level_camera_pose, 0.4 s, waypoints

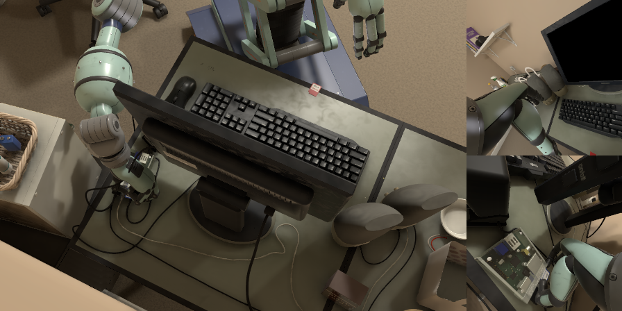R -254 1226 362, -34 88 -33, 92 24 -31, 14, tips 15 26 107, 18 65 109, 6 45 64, -10 43 57. L 209 910 604, 0 100 0, -33 0 94, 96, tips 15 12 123, 21 -106 124, 4 -106 125, -13 -107 122. Camera 1240, -2 94 35, 100 2 0
R437807340466588467592524469014t500500500i500500500m500500500r500500500 L552727401500600500467500594096t500500500i500500500m500500500r500500500

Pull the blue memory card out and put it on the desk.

R437807340465588467592526470015t502500500
